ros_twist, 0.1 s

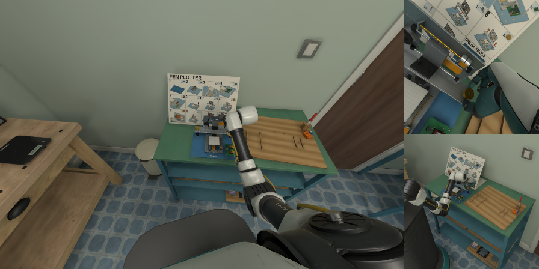R 550 -329 76, -1 0 -100, 96 -28 -1, 16, tips 15 27 124, 16 69 125, 6 46 81, -10 41 72, -21 39 64. Base. Head -15 48. Camera 82 -24 655, 62 -17 -76, -26 -97 1

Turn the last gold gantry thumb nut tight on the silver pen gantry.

twist: {linear: {x: 0.000, y: 0.000, z: 0.000}, angular: {x: 0.00, y: 0.00, z: 0.00}}
gripper: {position: 0.008}
thumb: {thumb_x: -0.039, thumb_y: 0.033, thumb_z: 0.002}
index: {index_x: 0.038, index_y: -0.027, index_z: 0.001}
middle: {middle_x: 0.000, middle_y: 0.000, middle_z: 0.000}
ring: {ring_x: 0.000, ring_y: 0.000, ring_z: 0.000}
little: {little_x: 0.000, little_y: 0.000, little_z: 0.000}
cmd_vel: {linear: {x: 0.000, y: 0.000}, angular: {z: 0.00}}
head: {pan: 0.00, tilt: 0.00}
